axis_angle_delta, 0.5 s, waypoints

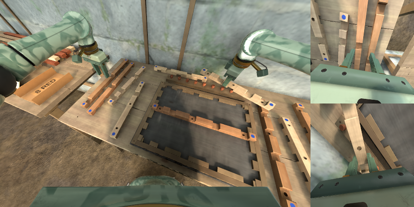R 592 -377 80, 13 -13 -98, -68 71 -19, 27. L 629 276 103, 0 0 -100, 45 89 0, 44. Base. Head 0 54. Camera 182 0 453, 59 0 -81, 0 -100 0

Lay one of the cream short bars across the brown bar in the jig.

right position: -3.9 13.7 -0.4; rotation: 0.15 0.09 -0.98 29.7; gripper: 0.0
left position: 0.0 0.0 0.0
base: 0.0 0.0 0.0
head: -0.1 0.1
